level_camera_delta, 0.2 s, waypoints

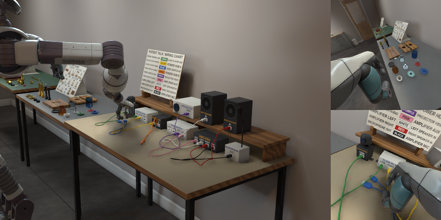R -258 732 2513, -12 98 16, 81 0 59, 7, tips 24 39 133, 26 78 135, 9 54 93. L -728 534 2825, 20 97 14, 59 0 -81, 11, tips 24 -36 133, 26 -80 135, 8 -54 93. Base. Camera 1571, 0 26 97, 100 0 0

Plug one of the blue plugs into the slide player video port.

R499506501501501500501t500500500i500500500m500500500 L499500500t500500500i500500501m500500500 B500500500
